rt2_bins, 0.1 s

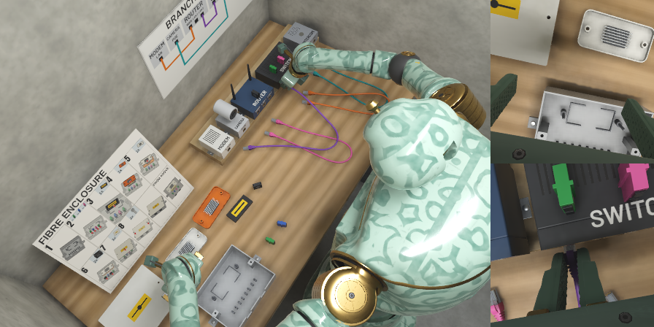R 579 -354 62, 41 0 -91, 1 -100 0, 12. L 418 384 157, 27 0 -96, 0 -100 0, 110. Base. Camera 40 400 1303, 34 -30 -89, -81 -58 -11

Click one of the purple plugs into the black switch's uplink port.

0 128 128 128 128 128 128 255 128 128 128 128 128 128 0 128 128 128
